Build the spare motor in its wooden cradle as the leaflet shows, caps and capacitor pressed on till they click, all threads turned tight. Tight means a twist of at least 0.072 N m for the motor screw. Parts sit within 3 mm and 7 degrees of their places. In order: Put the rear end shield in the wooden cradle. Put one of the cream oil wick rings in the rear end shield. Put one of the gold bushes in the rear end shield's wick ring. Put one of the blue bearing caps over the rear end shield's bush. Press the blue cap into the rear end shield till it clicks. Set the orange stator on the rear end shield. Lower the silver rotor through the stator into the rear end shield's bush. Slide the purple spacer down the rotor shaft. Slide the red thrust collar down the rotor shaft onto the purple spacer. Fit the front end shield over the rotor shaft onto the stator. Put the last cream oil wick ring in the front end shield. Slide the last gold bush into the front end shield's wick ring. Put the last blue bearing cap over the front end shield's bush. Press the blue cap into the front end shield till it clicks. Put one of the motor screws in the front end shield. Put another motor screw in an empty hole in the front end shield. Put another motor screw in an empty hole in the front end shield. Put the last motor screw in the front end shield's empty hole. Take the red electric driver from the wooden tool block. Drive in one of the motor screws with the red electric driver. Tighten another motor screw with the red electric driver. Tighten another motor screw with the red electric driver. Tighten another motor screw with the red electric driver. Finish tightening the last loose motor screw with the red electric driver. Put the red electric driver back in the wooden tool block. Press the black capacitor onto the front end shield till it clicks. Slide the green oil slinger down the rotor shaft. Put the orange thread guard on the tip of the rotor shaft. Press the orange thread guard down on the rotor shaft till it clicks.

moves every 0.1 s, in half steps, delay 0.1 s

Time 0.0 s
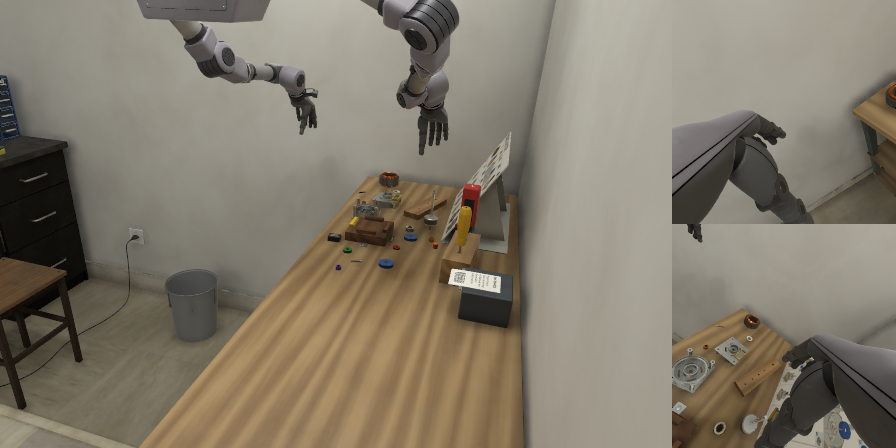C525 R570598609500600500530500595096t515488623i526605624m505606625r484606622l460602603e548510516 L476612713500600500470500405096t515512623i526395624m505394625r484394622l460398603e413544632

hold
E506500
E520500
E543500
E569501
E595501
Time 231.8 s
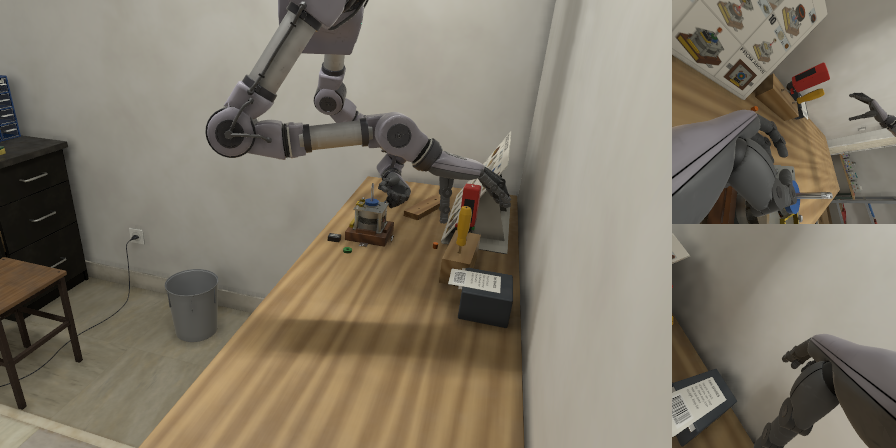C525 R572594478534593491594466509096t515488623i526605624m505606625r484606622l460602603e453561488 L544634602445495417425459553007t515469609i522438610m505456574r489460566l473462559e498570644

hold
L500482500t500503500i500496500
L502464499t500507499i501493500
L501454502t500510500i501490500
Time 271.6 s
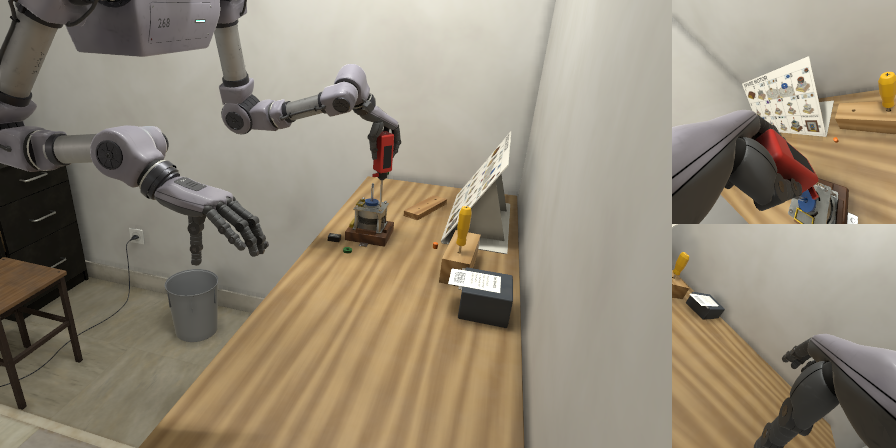C525 R461594425531593482593466484096t515488623i526605624m505606625r484606622l460602603e348561466 L536598583500600500411500454035t516480625i523430625m505430625r488457556l472460551e439574591

hold
hold
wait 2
L501498502
hold
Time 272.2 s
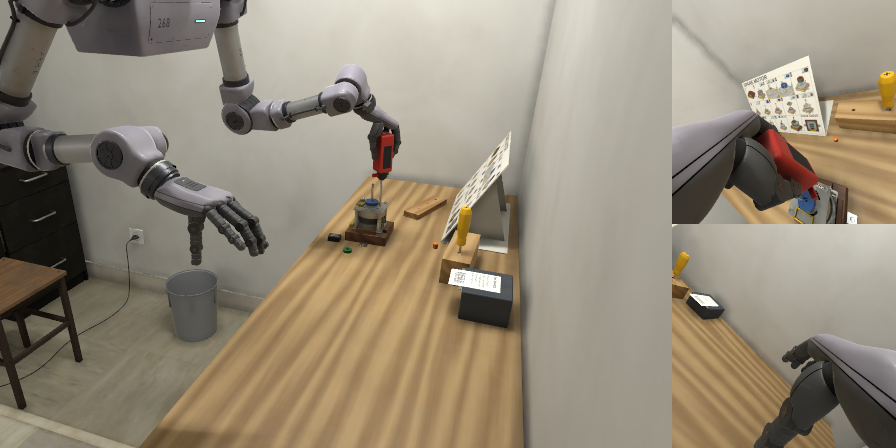C525 R461594425531593482593466484096t515488623i526605624m505606625r484606622l460602603e348561466 L536598583500600500411500454035t515480625i523430625m505430625r488457556l472460551e439574591

L503498500
hold
hold
L501496502
L503498503498500501500
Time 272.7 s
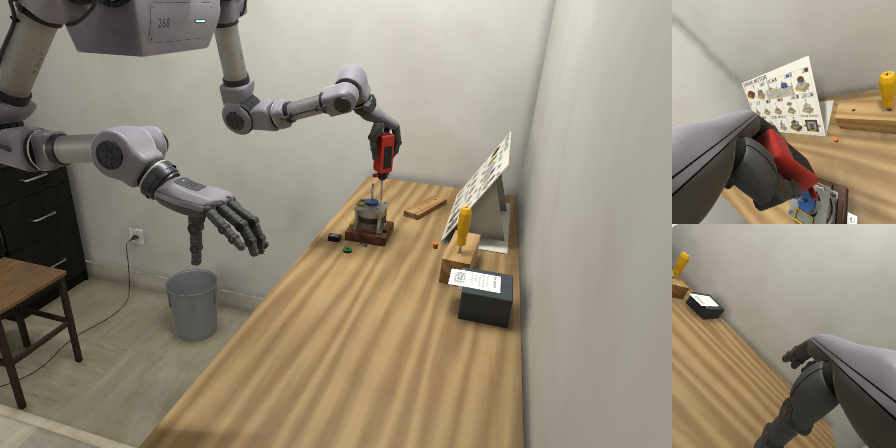C525 R461594425531593482593466484096t515488623i526605624m505606625r484606622l460602603e348561466 L537598583500600500411500454035t515480625i523430625m505430625r488457556l472460551e439574591

L502498506496500501500
L504502507494500502500
L502504506
L501506502
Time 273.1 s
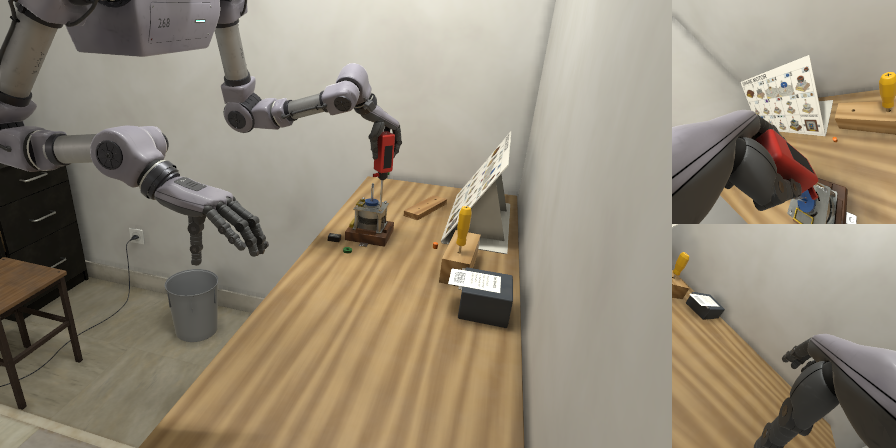C525 R461594425531593482593466484096t515488623i526605624m505606625r484606622l460602603e348561466 L537598584499600498411498455035t515480625i523430625m505430625r488457556l472460551e440573594

L500506500
L500506500
L500506500
L500508500
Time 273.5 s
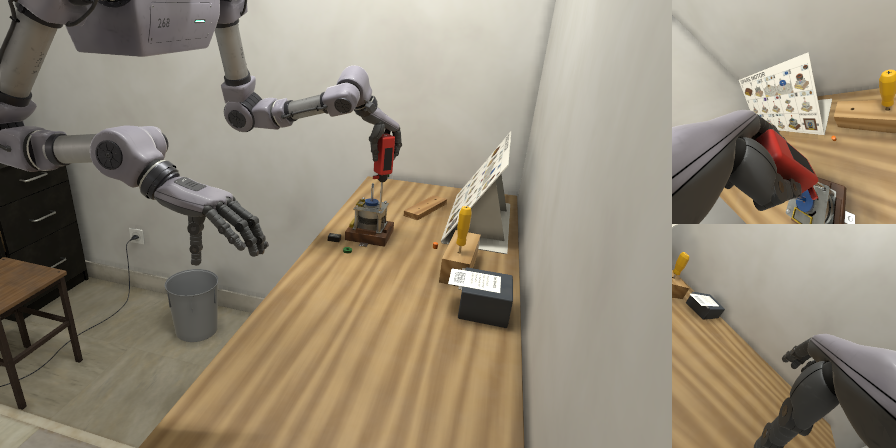C525 R461594425531593482593466484096t515488623i526605624m505606625r484606622l460602603e348561466 L537600584499600497411497455035t515480625i523430625m505430625r488457556l472460551e439573594

L500512500
L498518501
L497522500
L494524500
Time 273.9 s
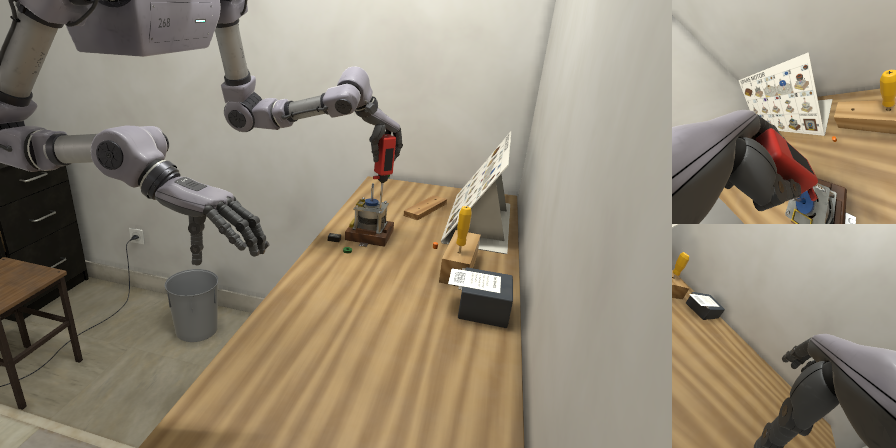C525 R461594425531593482593466484096t515488623i526605624m505606625r484606622l460602603e348561466 L538600584499600497411498455035t514480625i523430625m505430625r488457556l472460551e439573594

Lt509440464m500530485
hold
hold
hold
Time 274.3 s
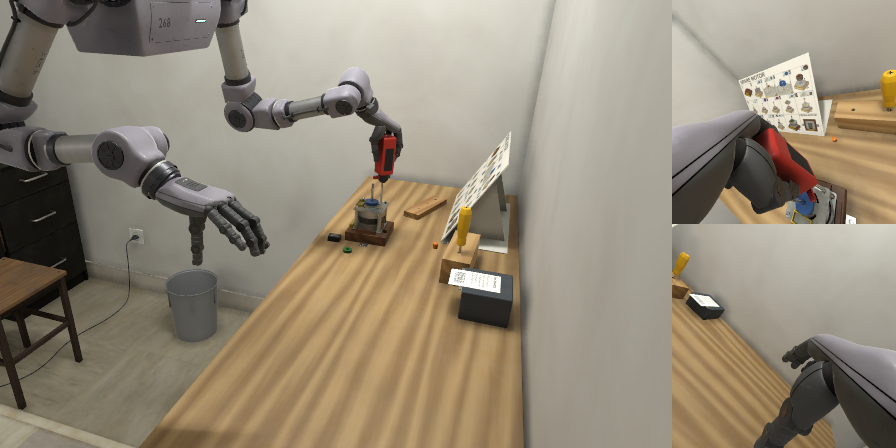C525 R461594425531593482593466484096t515488623i526605624m505606625r484606622l460602603e348561466 L538600584499600497411498455035t512480624i522431625m505430625r488457556l472460551e439573594

hold
hold
hold
hold
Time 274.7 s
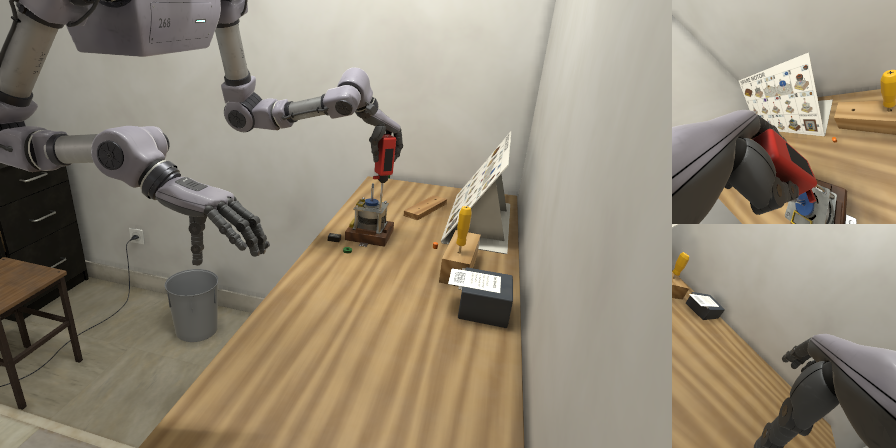C525 R461594425531593482593466484096t515488623i526605624m505606625r484606622l460602603e348561466 L538600584500600497411498455035t512480623i522431625m505430625r488457556l472460551e439573594

hold
hold
hold
hold
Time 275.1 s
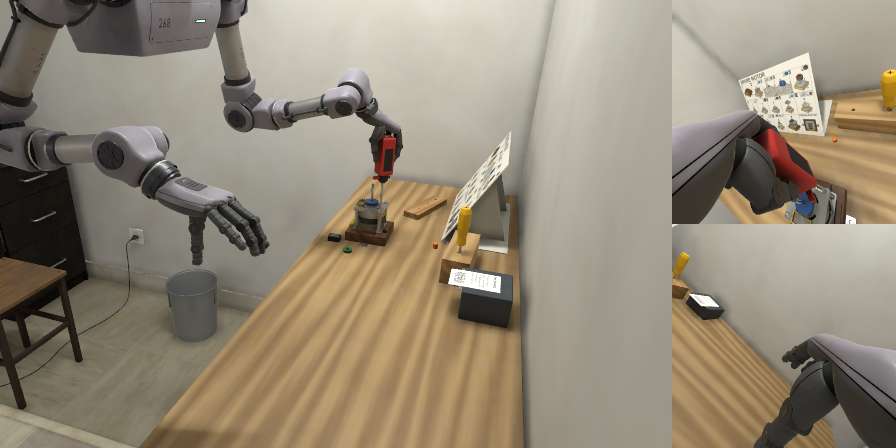C525 R461594425531593482593466484096t515488623i526605624m505606625r484606622l460602603e348561466 L538601584500600497411498455035t512480623i522431625m505430625r488457556l472460551e439573594

hold
L493514498
L493508498
L494502500
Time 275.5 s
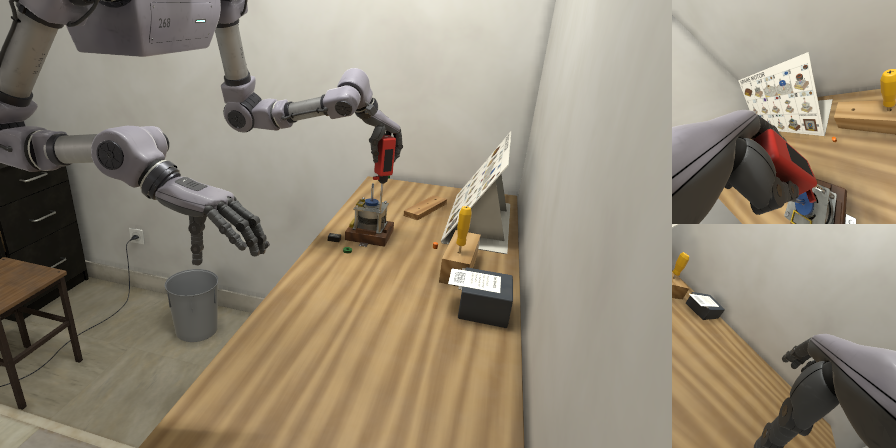C525 R461594425531593482593466484096t515488623i526605624m505606625r484606622l460602603e348561466 L538601584499600497411498455035t512480623i522431625m505430625r488457556l472460551e439574594

L496500501
L497498500
hold
hold
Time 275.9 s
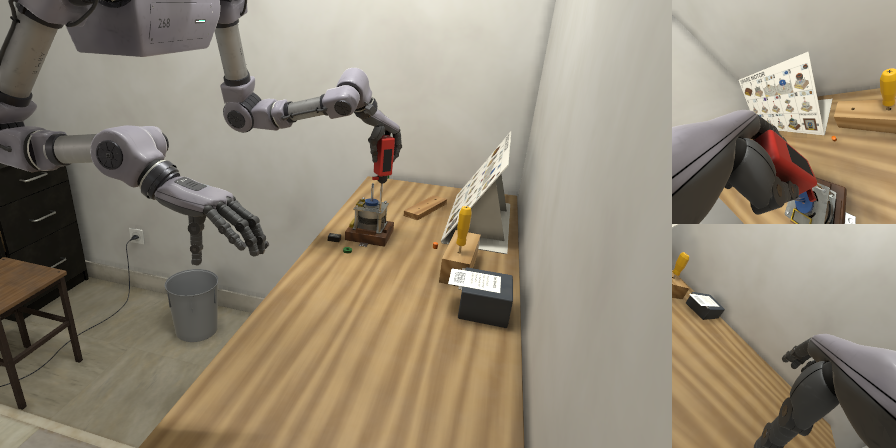C525 R461594425531593482593466484096t515488623i526605624m505606625r484606622l460602603e348561466 L537601584499600497411498454035t512480624i522431625m505430625r488457556l472460551e439574594

hold
L498486501
L500476506
L504472526
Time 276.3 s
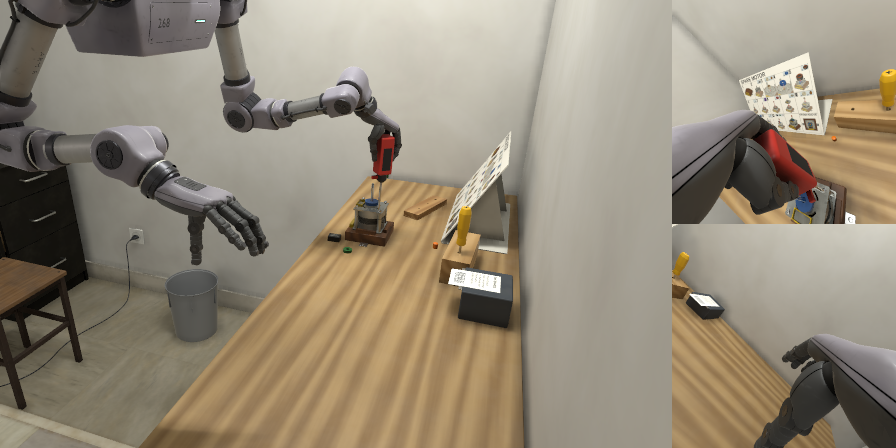C525 R461594425531593482593466484096t515488623i526605624m505606625r484606622l460602603e348561466 L537599584499600497411498455035t511481624i522431625m505430625r488457556l472460551e439573594

L506478546500500503500
L497486564
L484492567
L470496563
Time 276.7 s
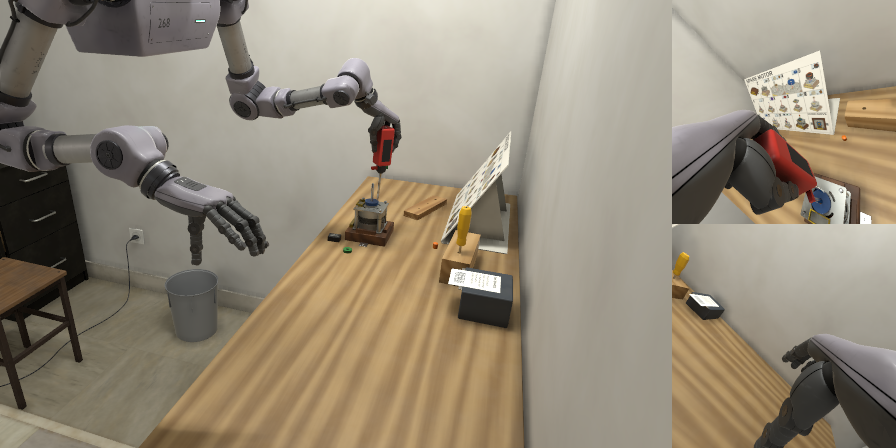C525 R461594425531593482593466484096t515488623i526605624m505606625r484606622l460602603e348561466 L536596596498600497411497454035t511480623i522431625m505430625r488457556l472460551e440564615

L465500552
L462504539
L466508528
L470506518
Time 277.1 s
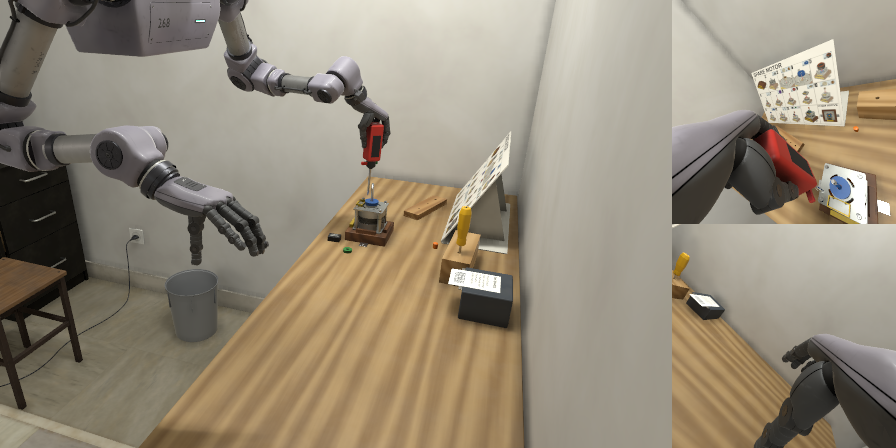C525 R461594425531593482593466484096t515488623i526605624m505606625r484606622l460602603e348561466 L529596604498600497411497454035t511480623i522431625m505430625r488457556l472460551e435548634

L478504511
L488502505
L496500501
hold
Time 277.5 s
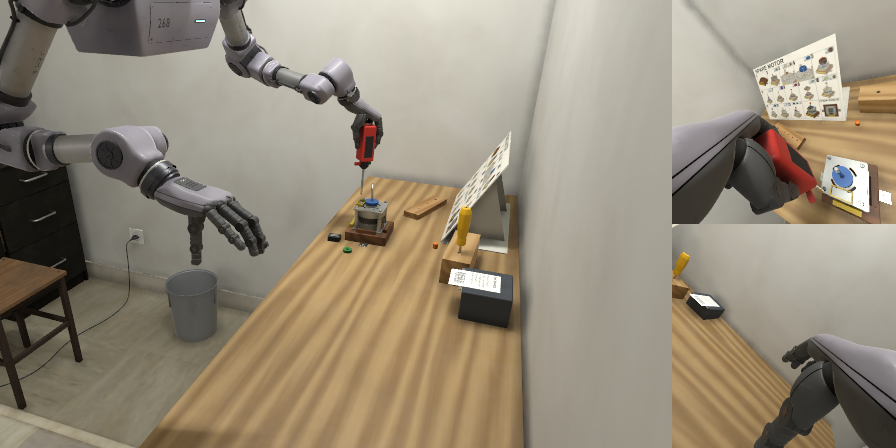C525 R461594425531593482593466484096t515488623i526605624m505606625r484606622l460602603e348561466 L526597606498600497411497454035t511480623i522431625m505430625r488457556l472460551e433543638

hold
hold
hold
L501500502500500497500
L501502502
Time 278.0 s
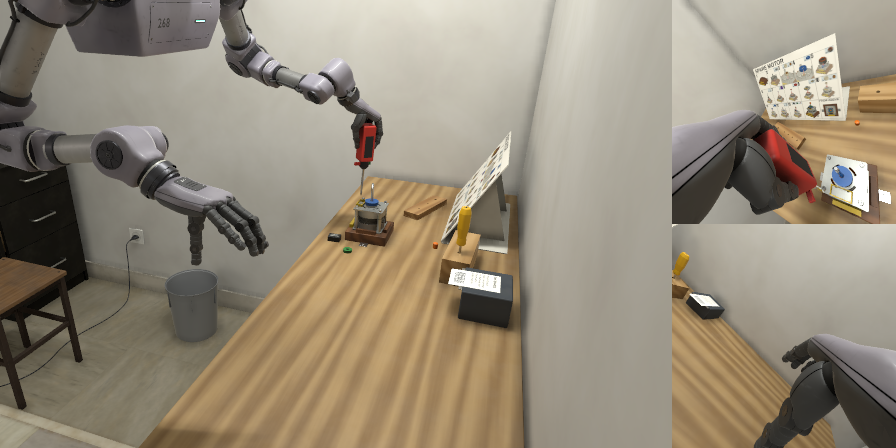C525 R461594425531593482593466484096t515488623i526605624m505606625r484606622l460602603e348561466 L526597606499600497411497454035t511480623i522431625m505430625r488457556l472460551e433543638

L501504502499500496500
L503504500499500496500
L501504502
L503504500
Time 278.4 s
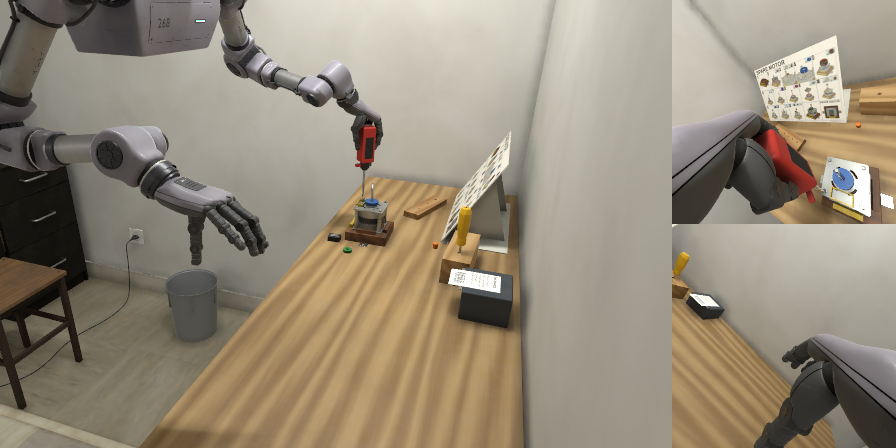C525 R461594425531593482593466484096t515488623i526605624m505606625r484606622l460602603e348561466 L526598606501600497411499454035t511480623i522431625m505430625r488457556l472460551e432543638

L503506500
L500506500
L500508500
L500508500
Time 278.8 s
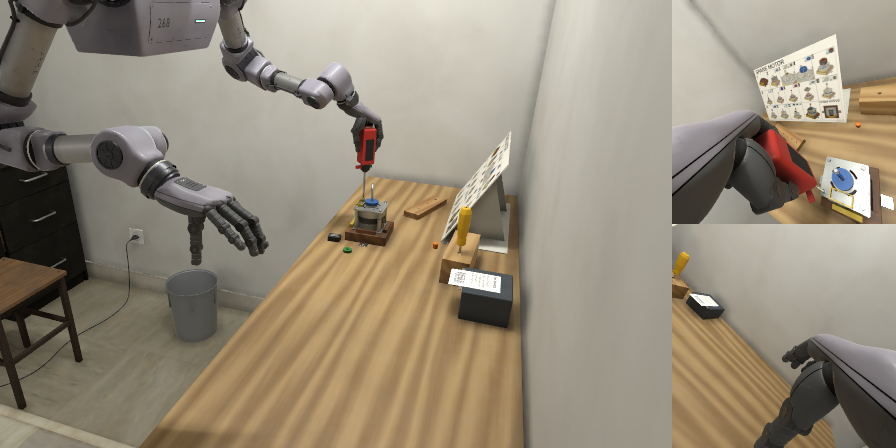C525 R461594425531593482593466484096t515488623i526605624m505606625r484606622l460602603e348561466 L527600606501600497411499455035t511480623i522431625m505430625r488457556l472460551e431546636

L500512500
L497518500
L496522501
L494526500
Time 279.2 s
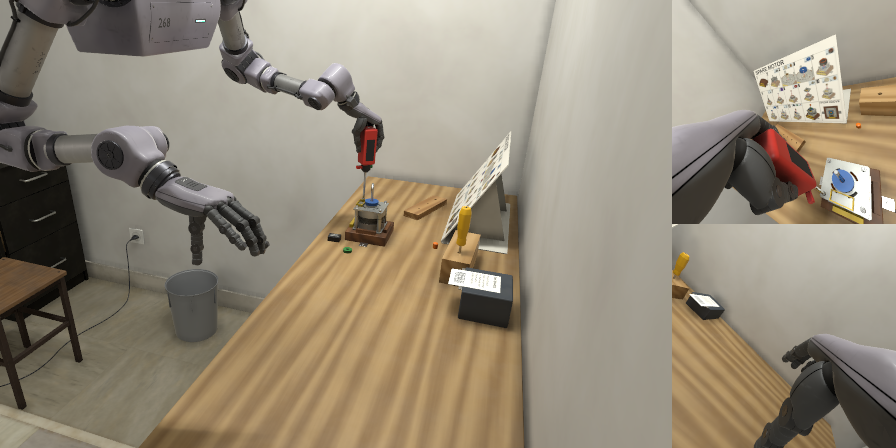C525 R461594425531593482593466484096t515488623i526605624m505606625r484606622l460602603e348561466 L527600606501600497411500455035t510481623i522432625m505430625r488457556l472460551e431547635

hold
hold
L491524502500498500500
L491522502
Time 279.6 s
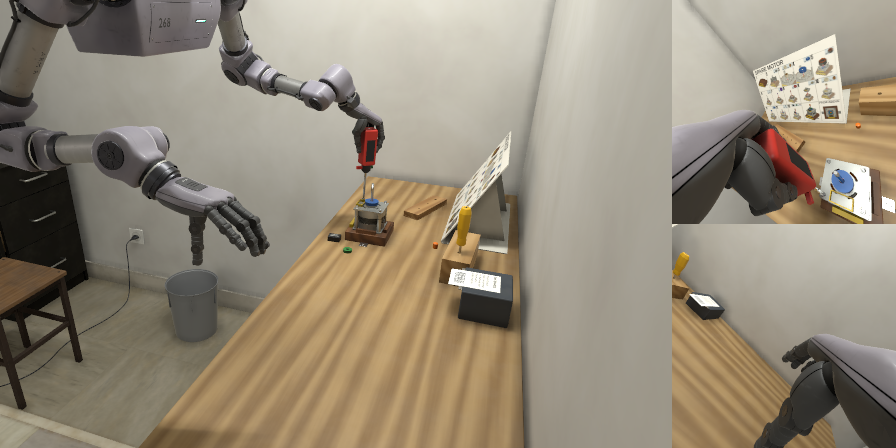C525 R461594425531593482593466484096t515488623i526605624m505606625r484606622l460602603e348561466 L528601606501600497411500455035t510481623i522432625m505430625r488457556l472460551e431548634

hold
hold
hold
hold
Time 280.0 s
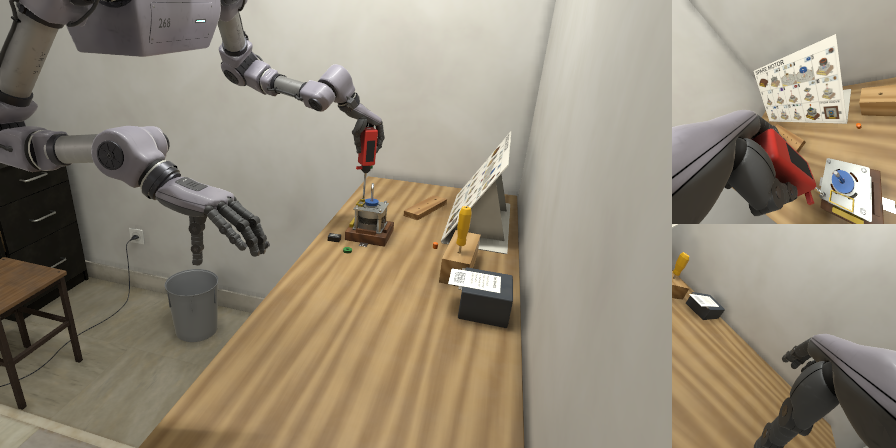C525 R461594425531593482593466484096t515488623i526605624m505606625r484606622l460602603e348561466 L527601606502600497411500455035t510481623i522432625m505430625r488457556l472460551e430548634

hold
hold
hold
hold
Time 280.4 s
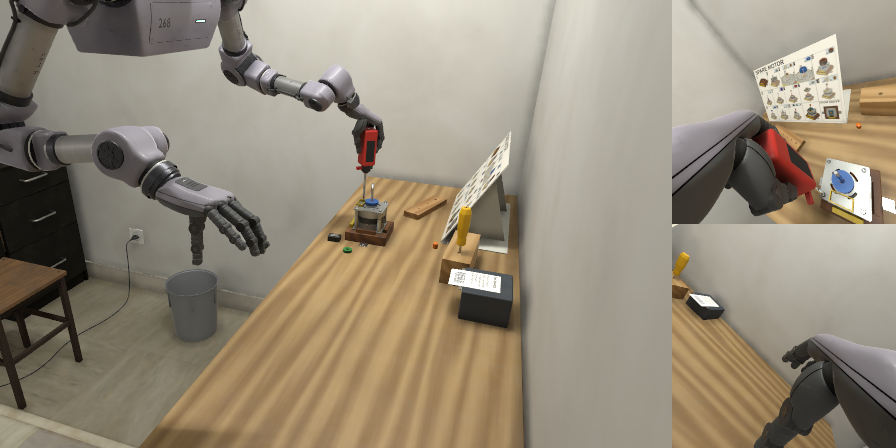C525 R461594425531593482593466484096t515488623i526605624m505606625r484606622l460602603e348561466 L527601606502600497411500454035t510481623i522432625m505430625r488457556l472460551e430548634

hold
hold
hold
hold
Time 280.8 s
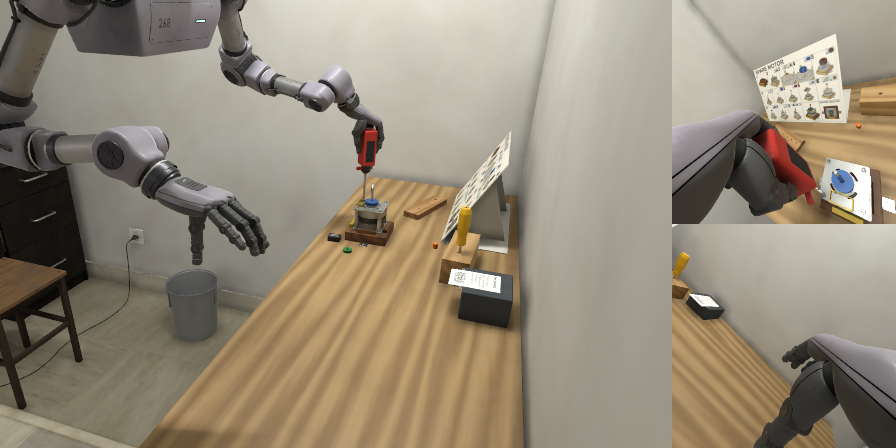C525 R461594425531593482593466484096t515488623i526605624m505606625r484606622l460602603e348561466 L527601606502600497411500454035t510481623i522432625m505430625r488457556l472460551e430549633

hold
hold
hold
hold
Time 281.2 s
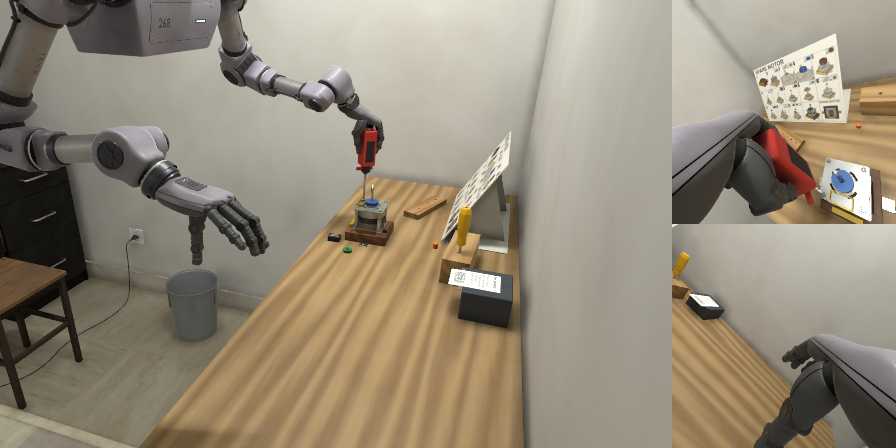C525 R461594425531593482593466484096t515488623i526605624m505606625r484606622l460602603e348561466 L527601606502600497411500454035t510481623i522432625m505430625r488457556l472460551e430549633

hold
hold
hold
hold
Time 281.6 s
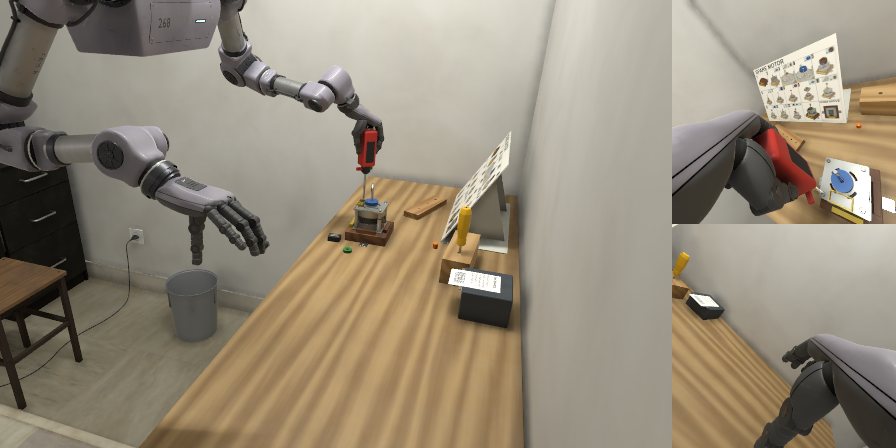C525 R461594425531593482593466484096t515488623i526605624m505606625r484606622l460602603e348561466 L527601606502600497411500454035t513481623i522432625m505431625r488457556l472460551e430549633

hold
hold
hold
hold
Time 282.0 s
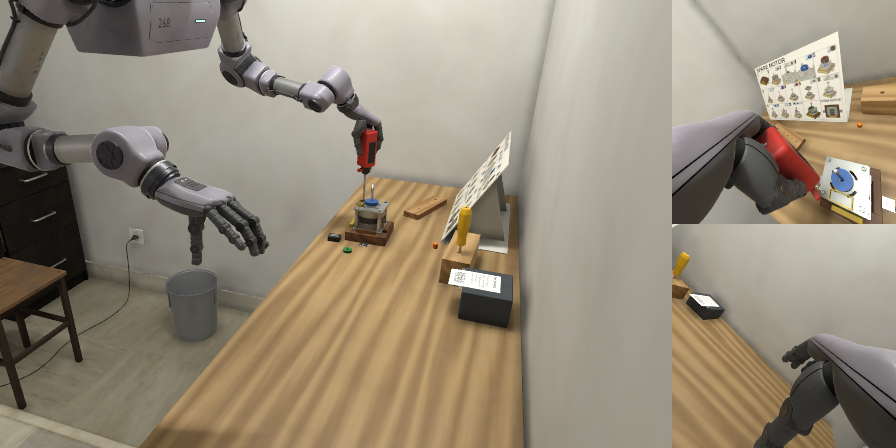C525 R461594425531593482593466484096t515488623i526605624m505606625r484606622l460602603e348561466 L527601606502600497412500453034t521483624i522432625m505435624r488457556l472460551e430549633

L497508500501502502500
L496502501501498502500
L496498501500492500500
L498494501500486500500
